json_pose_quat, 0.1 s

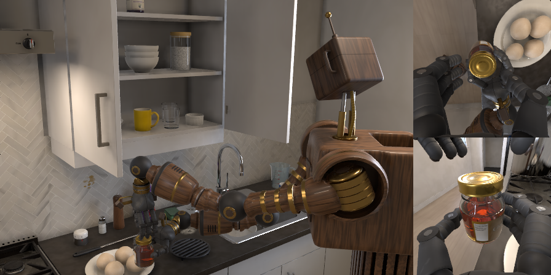R 722 56 164, 40 91 -14, 92 -40 4, 61, tips 0 -39 144, 23 39 146, 0 40 147, -23 39 146. L 726 68 257, 1 -5 -100, 62 -78 4, 66, tips 0 43 145, 23 -41 146, 0 -41 147, -23 -41 147. Camera 320 1378 918, 13 -96 -23, -99 -14 1
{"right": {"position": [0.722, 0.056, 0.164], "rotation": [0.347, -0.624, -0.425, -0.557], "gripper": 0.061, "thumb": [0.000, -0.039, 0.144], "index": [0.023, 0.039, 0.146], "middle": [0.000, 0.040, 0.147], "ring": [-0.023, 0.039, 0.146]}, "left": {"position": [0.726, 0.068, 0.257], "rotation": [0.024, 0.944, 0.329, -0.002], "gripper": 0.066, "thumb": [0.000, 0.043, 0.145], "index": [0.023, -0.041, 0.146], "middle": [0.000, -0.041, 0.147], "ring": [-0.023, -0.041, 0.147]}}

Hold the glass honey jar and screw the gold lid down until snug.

{"right": {"position": [0.722, 0.056, 0.165], "rotation": [0.346, -0.623, -0.425, -0.558], "gripper": 0.046, "thumb": [0.000, -0.004, 0.133], "index": [0.023, 0.020, 0.143], "middle": [0.000, 0.019, 0.143], "ring": [-0.023, 0.019, 0.142]}, "left": {"position": [0.724, 0.066, 0.241], "gripper": 0.067, "index": [0.023, -0.042, 0.147], "middle": [0.000, -0.042, 0.147], "ring": [-0.023, -0.042, 0.147]}}
